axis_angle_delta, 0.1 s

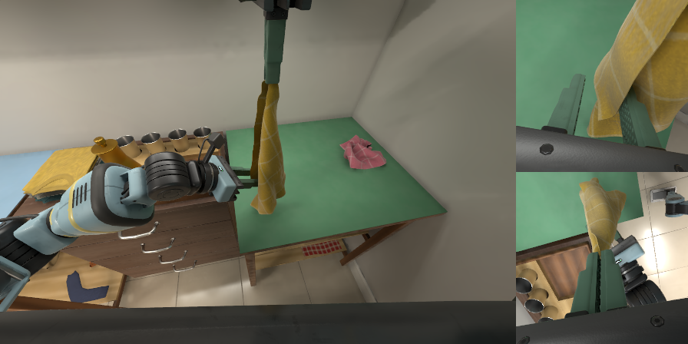R 471 -27 413, -1 0 -100, -99 -12 1, 1. L 484 11 152, 43 -72 -55, -86 -52 0, 34. Base. Camera 191 -1 509, 66 -1 -75, -2 -100 0

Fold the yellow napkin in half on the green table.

right position: 0.0 0.0 0.0; rotation: -0.04 -0.06 -1.00 0.1; gripper: 0.0
left gripper: 0.0
